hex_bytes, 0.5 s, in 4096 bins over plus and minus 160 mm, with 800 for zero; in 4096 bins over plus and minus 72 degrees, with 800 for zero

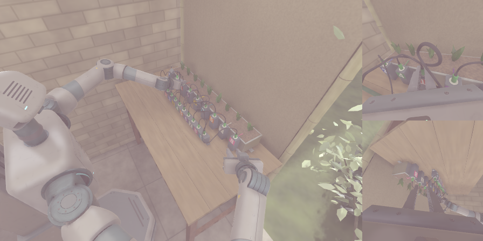R 217 667 440, 4 59 81, -100 0 5, 30. L 6 761 1108, 52 44 73, 81 0 -58, 12. Base. Camera 885, -1 73 69, 100 1 0

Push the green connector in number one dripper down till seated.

8008037FB800800800C347997F982F8797E27C1FF4800800800
